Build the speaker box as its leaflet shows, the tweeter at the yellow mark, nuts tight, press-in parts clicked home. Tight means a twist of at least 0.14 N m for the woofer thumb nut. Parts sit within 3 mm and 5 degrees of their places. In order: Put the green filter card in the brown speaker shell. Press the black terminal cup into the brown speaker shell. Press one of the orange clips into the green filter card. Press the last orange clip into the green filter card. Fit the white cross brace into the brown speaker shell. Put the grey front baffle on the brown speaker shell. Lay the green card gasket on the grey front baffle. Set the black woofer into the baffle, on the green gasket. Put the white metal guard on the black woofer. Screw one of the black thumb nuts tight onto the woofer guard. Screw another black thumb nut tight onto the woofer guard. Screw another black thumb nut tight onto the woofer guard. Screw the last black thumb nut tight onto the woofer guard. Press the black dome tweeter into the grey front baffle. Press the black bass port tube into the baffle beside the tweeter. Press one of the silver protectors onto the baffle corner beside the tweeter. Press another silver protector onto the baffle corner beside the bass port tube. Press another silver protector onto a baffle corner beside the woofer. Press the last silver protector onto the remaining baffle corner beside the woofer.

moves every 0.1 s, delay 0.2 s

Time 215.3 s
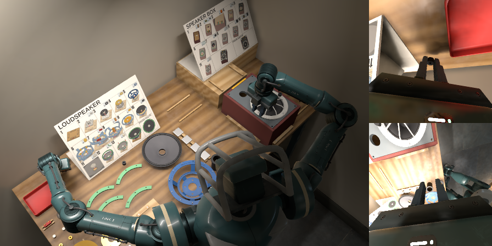C554 R576780471500600500568500427026e641747442 L366845438491594533403500475017e413776359

L500459500
L500460500
L500461500
L500462500
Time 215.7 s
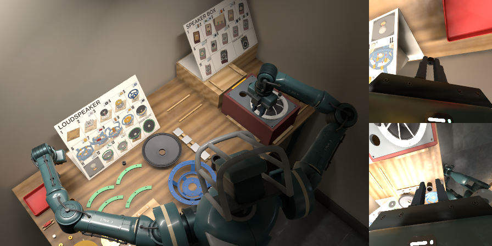C554 R576780471500600500568500427026e640747442 L366827438491594533403500475017e412770357

L501467500
L501475500
L500486500
hold
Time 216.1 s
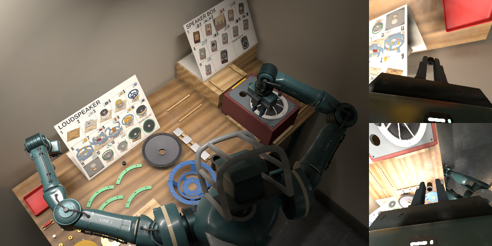C554 R576780471500600500568500427026e640747442 L367812438491594533403500475017e412766357

hold
hold
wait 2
L500500500 B500498500
B499493500
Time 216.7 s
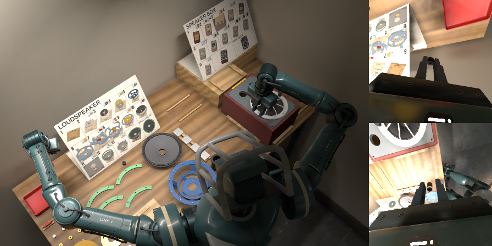C554 R576780471500600500568500427026e640747442 L366810438491594533403500475017e412766358

B499487500
B498482501
B498478501
B497474500
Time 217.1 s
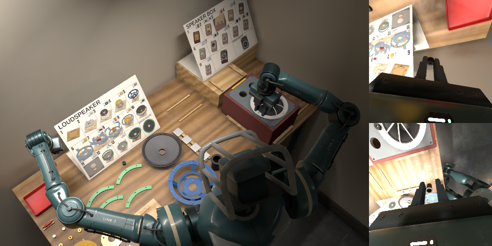C554 R581780473500600500568500427026e645747443 L371810439491594533403500475017e417766359

B497471500
B497468500
B496466501
B496464501
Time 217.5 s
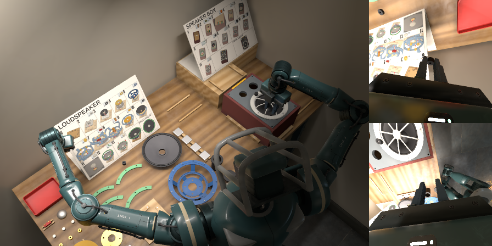C554 R592780476500600500568500427026e657747446 L383809442491594533403500474017e429766362

B496463500
B496463500
B496464500
B497466501
